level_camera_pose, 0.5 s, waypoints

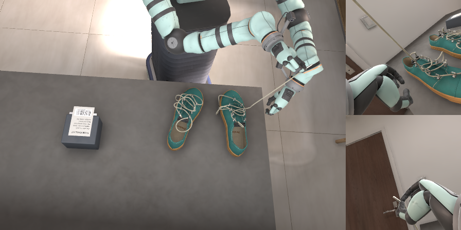R 423 649 421, 82 22 -53, -41 -43 -80, 0, tips 14 32 91, 16 43 92, 5 38 53. L 410 913 420, -30 95 0, 33 10 94, 7, tips 14 -25 91, 15 -54 92, 5 -36 62. Base. Camera 1014, 6 92 39, 100 -6 0
R606662355582522447459457420000t500500500i500500500m500500500 L603728355470595500533510594007t500500500i500500500m500500500 B500500500

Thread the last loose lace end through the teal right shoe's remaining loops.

R604656356582522447459457420001t501505498i501494497 L603728355470595500533510594008
